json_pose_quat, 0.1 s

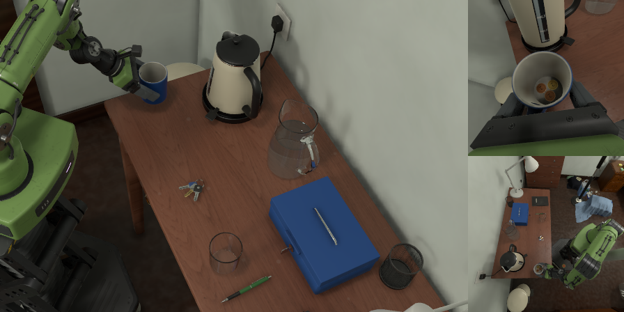R 166 482 103, 60 38 -71, 52 -85 -1, 79. Camera 658 -543 1409, -13 56 -82, 94 32 7
{"arm": {"position": [0.166, 0.482, 0.103], "rotation": [0.108, -0.889, -0.248, -0.368], "gripper": 0.079}}

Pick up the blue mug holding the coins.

{"arm": {"position": [0.196, 0.458, 0.141], "rotation": [0.101, -0.903, -0.186, -0.373], "gripper": 0.070}}
